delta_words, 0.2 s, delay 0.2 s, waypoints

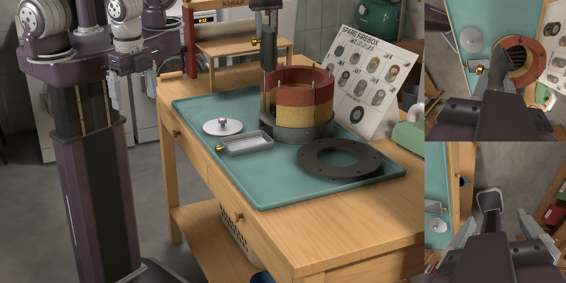R -210 489 1233, 0 100 0, -72 0 -69, 94. L 147 454 1663, 0 100 1, 99 0 13, 31. Base. Camera 792, -2 45 90, 100 4 0

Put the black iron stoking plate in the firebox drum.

R left 1 tipaway 0 L right 8 up 2 near 48 ccw 13 close 31 B500500500
